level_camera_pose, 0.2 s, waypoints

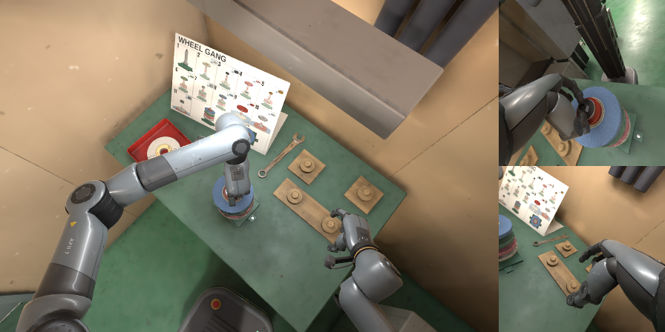R 213 848 118, -23 97 6, 28 1 96, 48, tips 17 2 124, 27 90 125, 6 44 75, -13 40 67. L -60 891 244, -1 100 1, -16 -1 99, 7, tips 18 -29 107, 25 -61 109, 6 -45 64, -14 -42 57. Base. Camera 1076, -2 94 34, 100 2 0
R553712280477597506528501596048t500500500i500500500m500500500r500500500 L485723311499600501484499599007t500500500i500500500m500500500r500500500 B500500500

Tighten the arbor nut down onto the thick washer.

Rm500500499 L485723311499600501442499581010t500503500i500498499r500501501
